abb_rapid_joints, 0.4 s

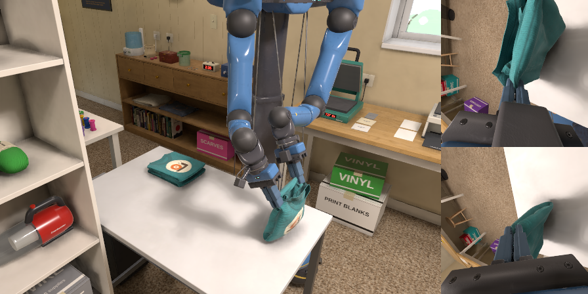R joints 17 16 94 29 -97 -138, 580 -255 189, 32 41 -86, -69 -51 -50, 7. L joints -52 23 84 -30 -97 -10, 488 -131 189, 48 19 -86, -70 -51 -50, 7. Torso joints 776. Base. Camera 1329 -667 823, -84 26 -47, 28 96 2
T_ROB_R: MoveAbsJ [17.0,16.4,94.3,29.1,-97.4,-138.4], vmax, fine, tool0;
T_ROB_R: g_MoveTo 7.1;
T_ROB_L: MoveAbsJ [-52.3,23.3,84.0,-30.0,-96.7,-9.8], vmax, fine, tool0;
T_ROB_L: g_MoveTo 6.7;
Set_torso [776.0];
Set_base [0.0,0.0,0.0];

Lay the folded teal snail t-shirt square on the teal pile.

T_ROB_R: MoveAbsJ [17.7,16.7,94.4,30.8,-97.3,-139.5], vmax, fine, tool0;
T_ROB_R: g_MoveTo 7.6;
T_ROB_L: MoveAbsJ [-53.2,24.5,82.6,-32.1,-97.2,-8.8], vmax, fine, tool0;
T_ROB_L: g_MoveTo 6.5;
Set_base [-0.1,-0.1,0.0];
